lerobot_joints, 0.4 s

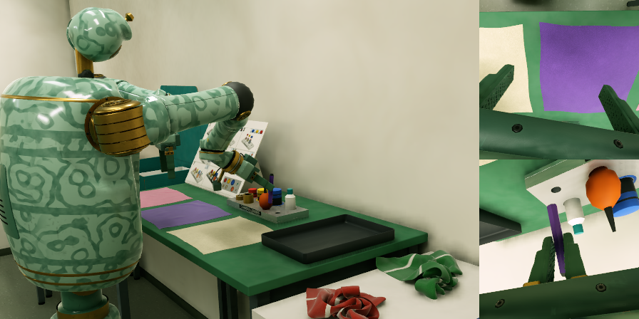R joints 105 -8 -124 82 -156 88 -86, 587 33 964, 78 -16 -61, 20 98 1, 13. L joints 119 59 -113 135 123 -95 89, 351 233 1015, 2 0 -100, 22 97 0, 110. Torso joints 337. Base. Camera -298 -1332 1336, 49 85 -17, 86 -51 -5
{"right_j1.pos": 104.9, "right_j2.pos": -7.9, "right_j3.pos": -124.1, "right_j4.pos": 82.2, "right_j5.pos": -156.1, "right_j6.pos": 87.6, "right_j7.pos": -85.6, "right_grip.pos": 12, "left_j1.pos": 118.9, "left_j2.pos": 59.1, "left_j3.pos": -113.2, "left_j4.pos": 135.0, "left_j5.pos": 122.6, "left_j6.pos": -94.5, "left_j7.pos": 88.8, "left_grip.pos": 100, "t1.pos": 337.3, "forward.pos": 0.0, "left.pos": 0.0, "turn_left.pos": 0.0}

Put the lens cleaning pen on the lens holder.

{"right_j1.pos": 101.7, "right_j2.pos": -10.6, "right_j3.pos": -127.8, "right_j4.pos": 75.6, "right_j5.pos": -161.7, "right_j6.pos": 85.9, "right_j7.pos": -82.2, "right_grip.pos": 3, "left_j1.pos": 118.8, "left_j2.pos": 59.1, "left_j3.pos": -113.2, "left_j4.pos": 135.0, "left_j5.pos": 122.6, "left_j6.pos": -94.5, "left_j7.pos": 88.8, "left_grip.pos": 100, "t1.pos": 337.3, "forward.pos": 0.0, "left.pos": 0.0, "turn_left.pos": 0.0}
